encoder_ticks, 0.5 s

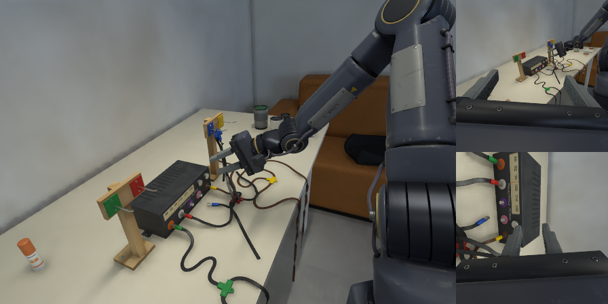R joints -50 -27 -116 120 106 28 -74, 317 -592 940, 84 -33 -42, 38 -18 91, 33. L joints 4 5 -8 123 70 78 38, 359 79 1137, 13 -99 -7, -97 -11 -22, 110. Torso joints 484. Camera 361 14 1315, -11 -87 -49, -98 17 -8
1476,1744,732,3418,3254,2361,1206,33,2091,2103,1962,3449,2840,2938,2478,110,484

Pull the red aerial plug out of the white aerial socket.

1246,1852,638,3406,3294,2131,903,30,2091,2103,1962,3449,2839,2938,2478,110,484
